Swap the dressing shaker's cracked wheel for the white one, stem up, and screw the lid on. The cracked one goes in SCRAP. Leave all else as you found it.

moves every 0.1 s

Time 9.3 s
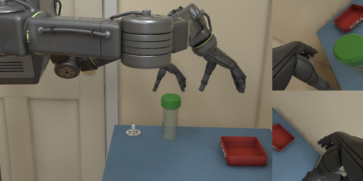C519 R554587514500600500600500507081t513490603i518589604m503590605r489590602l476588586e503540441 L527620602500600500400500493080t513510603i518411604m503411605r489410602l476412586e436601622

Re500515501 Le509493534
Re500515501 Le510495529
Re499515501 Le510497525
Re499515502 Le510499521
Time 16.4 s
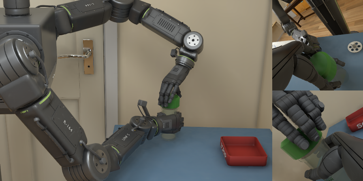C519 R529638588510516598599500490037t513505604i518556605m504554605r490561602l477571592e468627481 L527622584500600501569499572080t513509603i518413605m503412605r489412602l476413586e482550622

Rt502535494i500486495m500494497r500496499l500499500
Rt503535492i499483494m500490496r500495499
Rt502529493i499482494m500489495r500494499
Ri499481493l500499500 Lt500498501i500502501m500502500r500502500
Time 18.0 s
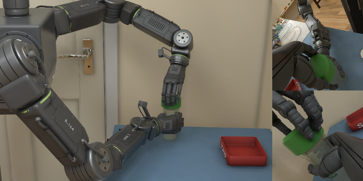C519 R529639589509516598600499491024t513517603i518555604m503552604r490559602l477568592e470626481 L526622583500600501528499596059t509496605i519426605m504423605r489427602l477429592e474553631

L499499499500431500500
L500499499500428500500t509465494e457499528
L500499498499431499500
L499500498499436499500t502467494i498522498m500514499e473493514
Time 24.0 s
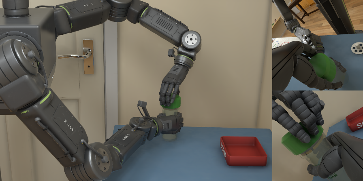C519 R529639588510516598599499490025t513515603i518554604m504551604r490558601l478567592e470627481 L527622583500600501561499579065t512498605i517419606m503420605r489421603l476420590e480550624

L499500498500449500500t503463493i500519500m500512499r500503500l500504501e465516536
L498500498500437500500t503465493r500504500e455517541
L498499497499430499500
L499499496499428499500
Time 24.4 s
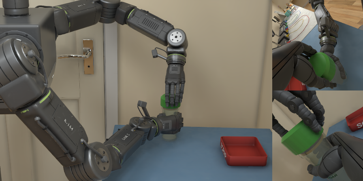C519 R529639588510516598599499490025t513515603i518554604m504551604r490558601l478567592e469626481 L527622583500600502514498599059t511494605i518422606m503422605r489424603l477425592e468554636

L500499495498431499500
L500499495498437499500t504468494i499517501e474488513
L500499495498442498500e481493509
L500499494498444498500t503470495e488508507
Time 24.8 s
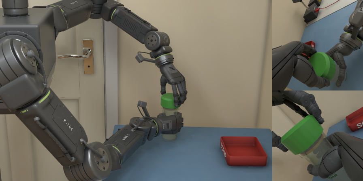C519 R529639588510516598600500490025t513516603i518554604m504551604r490558601l478567592e469626481 L527622583499600503443497582059t512494605i518421606m503421605r489424603l477426592e458551641

L501499495498444498500e494515505
Rt500524495i499485496m500495498r499494498l500501500 L503499496499439498500t504468494
L505498497499433497500
L505498498500428497500e535503480
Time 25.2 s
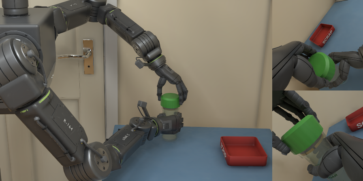C519 R529639588510516598599500490025t513516603i519555604m504551604r490558601l478567592e469626481 L526622582498600501403497523059t510494605i518421606m503421605r489424603l477426592e459555642

Rt501525495i498484495r500495498l499499500 L505498498500425497500e548492468
L505499498500425497500e556474455
L504499499501426498500e560450436
L504499501502430498500t507468494i499517500e553441429
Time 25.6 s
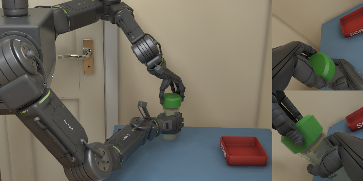C519 R529639588510516598600500490025t514516603i518555604m504551604r490558601l477567592e470626481 L528622581498600498416497445059t509493605i518421606m503421605r489424603l477426592e474548630

L503498503503436498500e542446429
L503498503503453498500m501512499r500504500e527464446
R499504500500501500500t499525494l501499500 L502498502503472499500
L501499502502487499500
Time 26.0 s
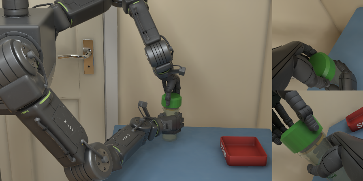C519 R529639588510516598600500490025t514516603i518555604m504551605r490558601l477567592e470626481 L528622581500600499459499409059t512494605i517422606m503422605r489426603l477425592e485535612

hold
R498504499
hold
L500500500500500500500t504467494i499517501m501510500r501500500
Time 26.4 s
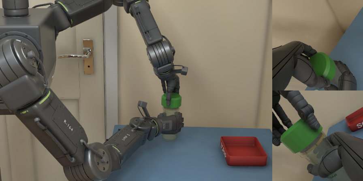C519 R529639588510516598599499490025t514516603i518555604m504551605r490558601l477567592e469627481 L528622582500600499463499407059t513494605i517422606m503422605r489426603l477425592e485534611

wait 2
Li499517500m501511499r500502500
hold
L501500500501502500500t502483499i499509501m501505500r500501500l500499500
Rt498524494l501500500 L502499500502504500500t500499500i500499500m500500501r500499500l500501500e500495497
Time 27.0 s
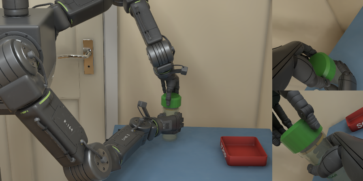C519 R529639588510516598599499490025t514516603i518555604m504551605r490558601l477567592e469627481 L528622582500600499463499407060t513494605i517421606m503422605r489426603l477424592e485534611

L502499500502514499500t500501500m500499500l500499500
L501499500502528499500t500501500i500498500m500498500r500498500l500498499e491490507
Rm500495497l499499500 L500499499501544500500t501501500m500498499r500497500
L498500499501558500500t500501500i500497500m500497500r500496500l500497499e470507543
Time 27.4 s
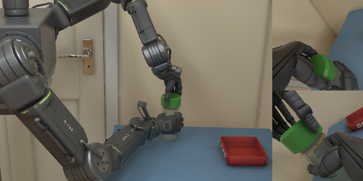C519 R529639588510516598599499490025t513516603i518555604m504551604r490558601l478567592e469627481 L529621581500600500441500419066t513498605i517419606m503420605r489424603l477423591e482532613

L496500498500568501500t499509499i500494499m500492500r500491500l500491496e457528563
L496500499500573500500t499511498i501494498m501493500r500491500e446545572
L496499500500574499500m501496500r500492499l500494497e443551564
Rt498524495l501499500 L497499502500575498500t500504500e445546551
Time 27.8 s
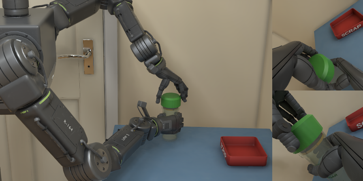C519 R529639588511516598599499489024t513516603i518555604m504551604r490558601l477567592e469627481 L527622581498600500402498483080t513508603i518415605m503412605r489414603l477416588e468542633

L497499503500572498500e458531533
L499499503500566498500t500499501i500498499
L500498502499560497500e487514509
L501498502499558498500i500498499e496524505
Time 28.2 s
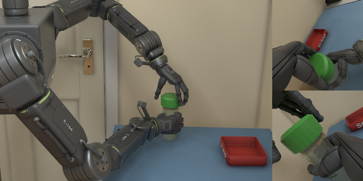C519 R529639588511516598599499489025t513516603i518555604m504551604r490558601l478567592e469627481 L526622581498600502417497555080t513509604i518416606m503413605r489412602l477414587e458549641

L501498502498559498500i500497499
L500498501498563499500i500496499
L500498501497568499500i500496499
L500498499497572500500
